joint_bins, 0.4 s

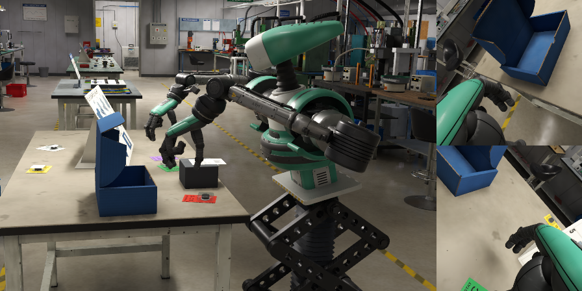R joints 78 111 -56 130 103 -55 3, 417 -352 129, -2 2 -100, 94 33 -1, 68, tips 15 5 124, 23 88 125, 6 88 125, -9 40 66, -21 39 59. L joints 95 83 -60 127 96 -72 10, 453 236 172, -2 1 -100, -82 58 2, 52, tips 15 -13 124, 24 -80 125, 6 -80 126, -10 -40 66, -22 -39 59. Torso joints 155. Base. Camera 706 1524 494, -25 -95 -20, -97 25 3

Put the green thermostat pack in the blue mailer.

122 162 89 132 121 166 106 179 128 128 128 128 128 128 128 128 128 128 128 128 128 128 128 128 128 128 128 128 128 128 138 128 128 128 128 128 128 128 128 128 128 128 128 128 128 128 128 128 128 128
